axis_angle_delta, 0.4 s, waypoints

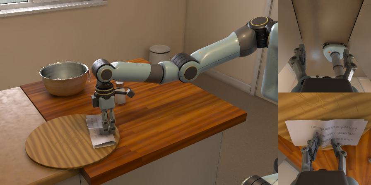R 659 -373 929, -1 1 -100, -28 -96 -1, 43. L 607 242 856, -10 0 -99, 0 -100 0, 104. Camera 1105 507 1565, -50 -75 -45, -83 55 0

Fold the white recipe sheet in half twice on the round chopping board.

right position: 0.2 0.0 -0.4; rotation: 0.48 0.84 -0.26 0.6; gripper: 3.0
left position: 0.1 -0.1 0.0
